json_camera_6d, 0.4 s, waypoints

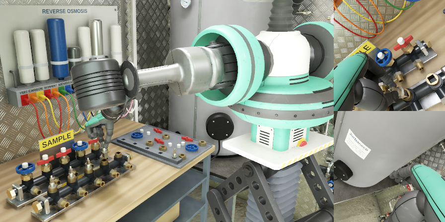R 447 -302 1241, -1 95 31, -13 -31 94, 96, tips 15 -12 123, 21 106 124, 4 106 125, -13 107 122, -28 104 102. L -219 114 1069, -1 95 31, 82 19 -54, 0, tips 16 -36 124, 19 -53 126, 6 -45 63, -10 -43 56, -22 -42 51. Base. Camera 597, 1 -95 -32
{"right": {"position": [0.447, -0.302, 1.241], "rotation": [-0.992, 0.033, -0.123, -0.128, -0.310, 0.942], "gripper": 0.096, "thumb": [0.015, -0.012, 0.123], "index": [0.021, 0.106, 0.124], "middle": [0.004, 0.106, 0.125], "ring": [-0.013, 0.107, 0.122], "little": [-0.028, 0.104, 0.102]}, "left": {"position": [-0.219, 0.114, 1.069], "rotation": [0.576, -0.252, 0.777, 0.817, 0.189, -0.544], "gripper": 0.000, "thumb": [0.016, -0.036, 0.124], "index": [0.019, -0.053, 0.126], "middle": [0.006, -0.045, 0.063], "ring": [-0.010, -0.043, 0.056], "little": [-0.022, -0.042, 0.051]}, "base": [0.000, 0.000, 0.000]}

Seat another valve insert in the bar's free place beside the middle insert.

{"right": {"position": [0.447, -0.302, 1.241], "rotation": [-0.992, 0.033, -0.123, -0.128, -0.311, 0.942], "gripper": 0.096, "thumb": [0.015, -0.012, 0.123], "index": [0.021, 0.106, 0.124], "middle": [0.004, 0.106, 0.125], "ring": [-0.013, 0.107, 0.122], "little": [-0.028, 0.104, 0.102]}, "left": {"position": [-0.219, 0.116, 1.069], "rotation": [0.517, -0.262, 0.815, 0.855, 0.197, -0.480], "gripper": 0.000, "thumb": [0.020, -0.050, 0.119], "index": [0.019, -0.040, 0.120], "middle": [0.006, -0.045, 0.062], "ring": [-0.011, -0.043, 0.055], "little": [-0.022, -0.042, 0.051]}, "base": [0.000, 0.000, 0.000]}
